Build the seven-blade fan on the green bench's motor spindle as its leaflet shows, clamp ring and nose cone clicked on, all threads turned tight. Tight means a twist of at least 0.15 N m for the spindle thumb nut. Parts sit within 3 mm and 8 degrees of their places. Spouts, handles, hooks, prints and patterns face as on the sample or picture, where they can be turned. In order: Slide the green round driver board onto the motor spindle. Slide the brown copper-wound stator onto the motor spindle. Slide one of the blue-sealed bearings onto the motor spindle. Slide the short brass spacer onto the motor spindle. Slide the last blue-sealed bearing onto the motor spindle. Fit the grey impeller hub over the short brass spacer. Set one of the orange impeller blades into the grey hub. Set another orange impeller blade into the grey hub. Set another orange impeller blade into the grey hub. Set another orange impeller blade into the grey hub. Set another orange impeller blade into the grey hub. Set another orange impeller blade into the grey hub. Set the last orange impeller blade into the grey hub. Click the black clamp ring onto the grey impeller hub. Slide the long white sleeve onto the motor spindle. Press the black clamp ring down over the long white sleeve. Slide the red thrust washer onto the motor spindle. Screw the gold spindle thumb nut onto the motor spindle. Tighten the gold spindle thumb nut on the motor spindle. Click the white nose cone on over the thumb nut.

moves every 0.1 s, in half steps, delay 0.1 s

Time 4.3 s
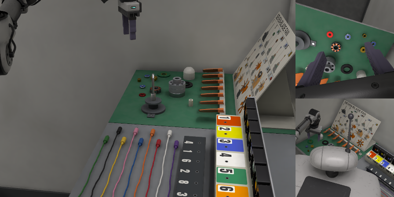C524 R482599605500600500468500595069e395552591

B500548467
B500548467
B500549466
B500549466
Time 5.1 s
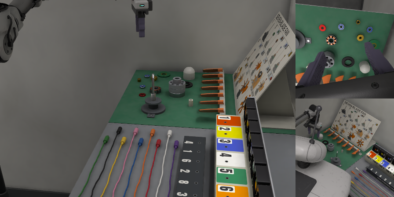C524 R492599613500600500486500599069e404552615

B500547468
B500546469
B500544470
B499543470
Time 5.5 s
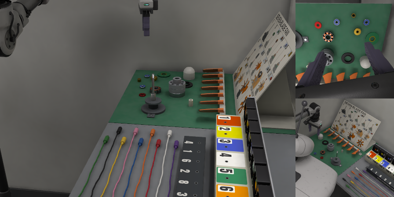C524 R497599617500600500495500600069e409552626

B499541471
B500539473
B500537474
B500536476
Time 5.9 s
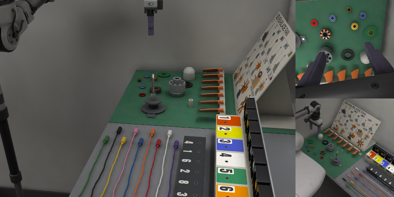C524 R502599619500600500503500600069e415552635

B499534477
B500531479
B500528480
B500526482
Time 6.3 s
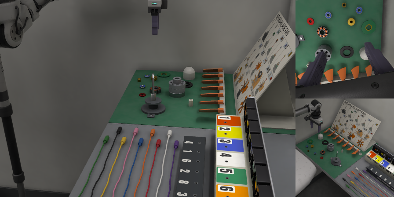C524 R506599621500600500510500600069e420552642

B499523484
B499520486
B500517488
B500515490
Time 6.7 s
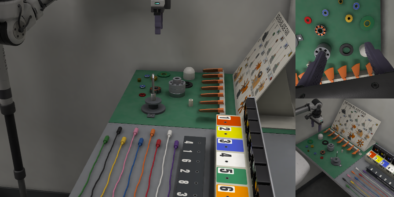C524 R509599621500600500514500599069e424552647

B500512492
B499509494
B500505497
hold
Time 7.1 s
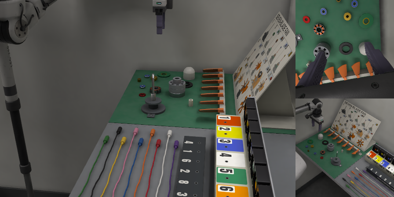C524 R510599622500600500516500599069e426552649

hold
hold
hold
hold
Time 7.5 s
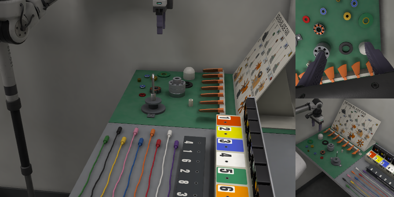C524 R510599622500600500516500599069e426552649

hold
R500508504500502504500
R501518513502504507500
R503538525502506516500
R503554536504508523500
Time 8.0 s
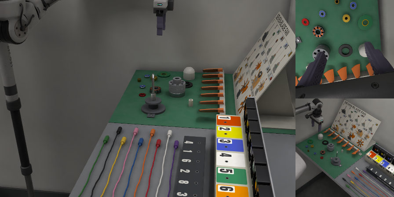C524 R511602624494600501519501598069e428554648

R504570545506510528500
R507576550509512531500e552528471
R506578552509512531500e556528466
R506576552509512531500e559522458
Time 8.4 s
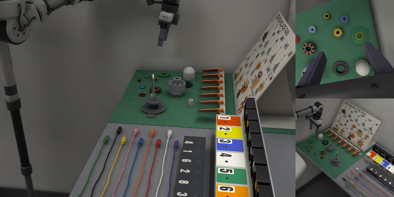C524 R512617634473596507526501596069e438560643

R505574547509512527500e556528460
R505568538508510523500e549532463
R502552522508506514500
R502534511504504506500
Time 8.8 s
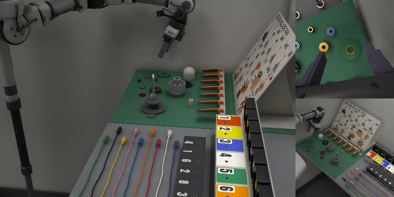C524 R512631642458590514532501595069e447566636

R501516503
hold
hold
hold
R499512502
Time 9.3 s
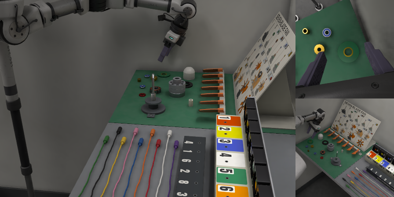C524 R513633642458590515534500594069e448568635

R499526502
R497546501
R499556502
R499562502
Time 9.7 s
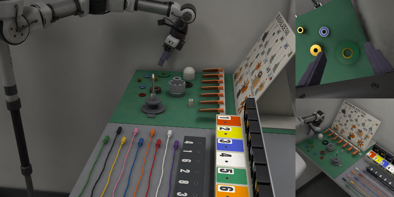C524 R512641642458590515533500594069e448572636

R500560500
R500550500e506522496
R500534500
R500516500
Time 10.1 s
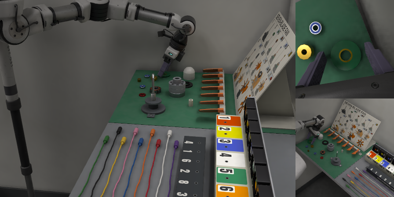C524 R512651643458590515533500594069e449577635

R501506498500500500500
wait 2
R501502498
R501500498500500500460
R501500498500500500460
R501500498500500500460
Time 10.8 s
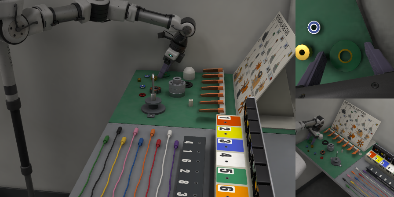C524 R512651642458589514533501594069e449577635

R500500500500500500460
R500500500500498500490
R500500500500498500490
R500498500500500500490
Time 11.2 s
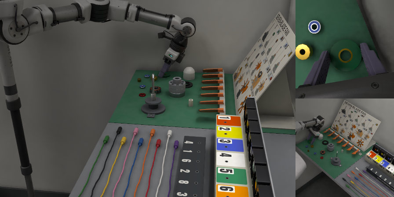C524 R512651642458589514533501594054e449578635

R501488498
R500472494
R496452473500496500500
R490440447500492500500
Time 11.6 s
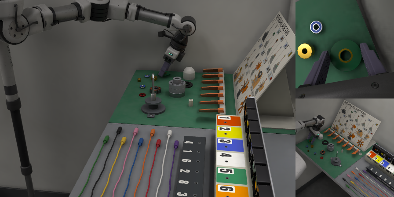C524 R512648641458590514533500594054e449575635

R489440418500490500500e496458500
R484448402499488502500e499448491
R484454391499488502500e504448484
R484454391500486500500e506456483
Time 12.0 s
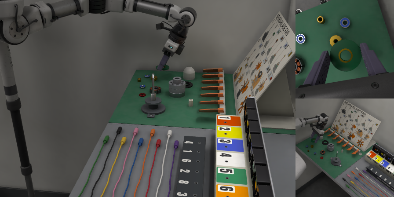C524 R509636625457589512526500597054e448565634

R484454391500486500500e506466483
R484456391499486502500e510474480
R484456391497486501500e512478479
R484454391498486499500e514476475
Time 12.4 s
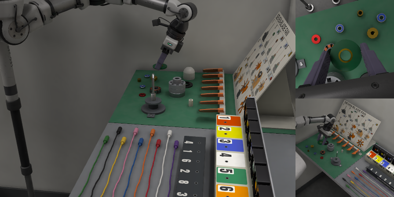C524 R506627603456589508517500599054e450559631

R484454391498486499500e515476472
R484456391499488502500e517478468
R484456391499488502500e518478464
R483458393500486500500e519478462
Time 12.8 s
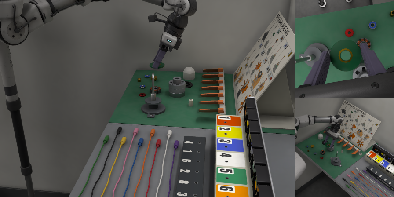C524 R503618581455589504508500600054e453554624

R483472399500488500500e518486464
R486492413498490499500e519496469
R491514445497492501500
R497524475
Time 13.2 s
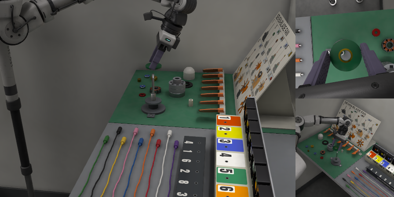C524 R500613562455589500500500600054e457553618

R500520496
hold
hold
hold
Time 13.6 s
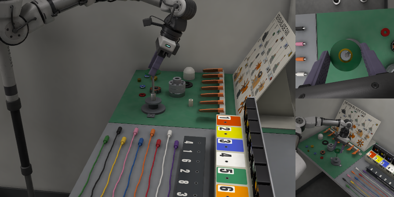C524 R499617560455589499498501600054e457554618

R501512503504502501500
R501524503506502502500
R502546501
R502560501e509526499
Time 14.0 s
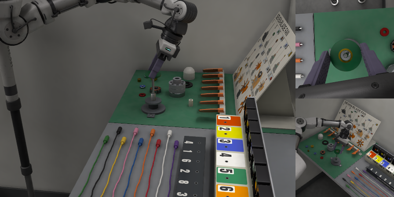C524 R500621560454589501499498600054e459557617

R499568502e508530501
R500564500500500500500e509532499
R500552500e507526498
R500536500
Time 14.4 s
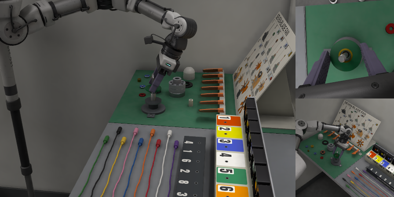C524 R500634561453588501499498600054e460563617

R500530500
R500534500
R502532501
R500526500
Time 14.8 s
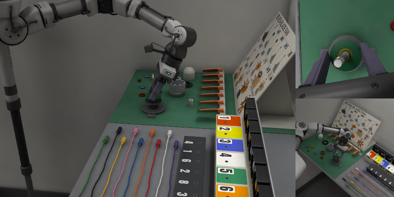C524 R499640560454589501499498600054e461566617

hold
hold
R500504500502500501510
R500504500502500501509
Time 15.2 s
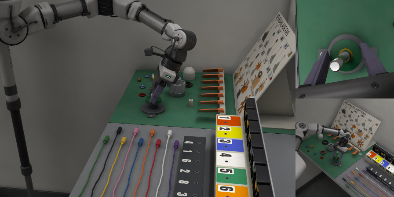C524 R499642560454589501499498600054e461567617

hold
hold
hold
R500504496
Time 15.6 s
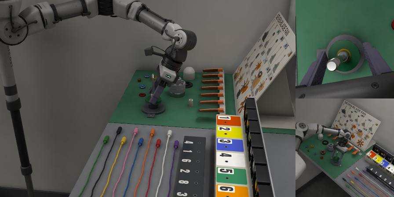C524 R500642561453589502499498600063e461567617

R501502496
R500492496
R500476496
R500446500e493468502
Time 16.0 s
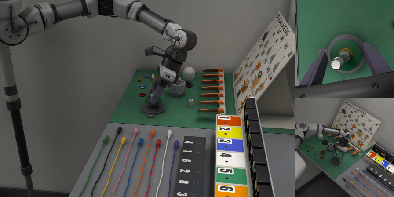C524 R500640560453588502500498600063e461566617

R501422503e489452502
R500404504e487446501
R500400511499502497500e480444507
R502412533499504487500e468448526
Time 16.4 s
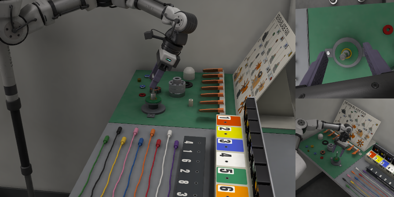C524 R500622562454589502500498600063e458556617

R505438560498508478494e453454549
R510488581498510471500e445474565
R510530590497512469500e442494572
R510560590497512469500e440508573
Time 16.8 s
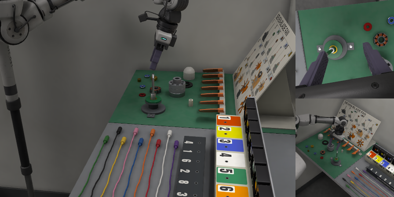C524 R501617576472596502506499600057e448550629

R509568587497512469500
R510574581496510471500
R509574570497510473500
R508572552497508480500
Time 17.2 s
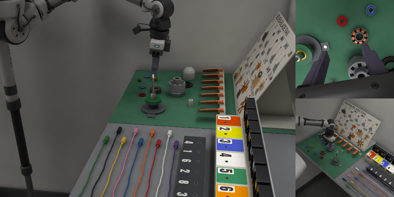C524 R503632592492600501513500599057e436556643

R503568536499506487500e477532527
R502566522498502493500e490528515
R501564513500502496500e496528509
R501550509e503524503
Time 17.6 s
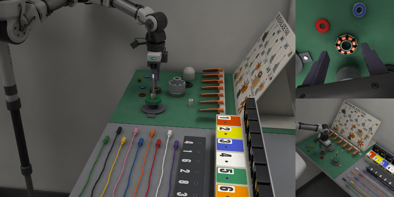C524 R504645597499600500516500599057e433562647

R499534504
R500516500
hold
hold
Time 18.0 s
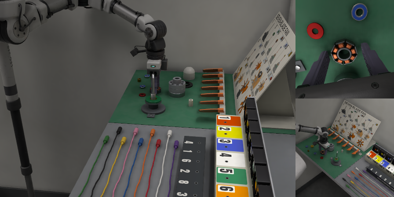C524 R504650598499600500516500599057e434565647

hold
R500498500500500500460
R500500500500500500460
R500500500500500500460
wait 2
R500500500500500500460
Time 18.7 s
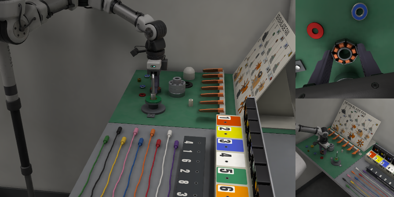C524 R504650598499600500516500599044e434565647

R500500500500500500490
R500500500500500500490
R500492500500500500490
R501480498
R501458492
R498434482e496464494
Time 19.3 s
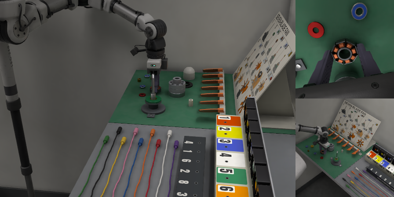C524 R504648597499600500516500599044e434563647

R497416463500502500500e501450485
R495414440500504500500
R496418421500504500500
R494424414500504500500
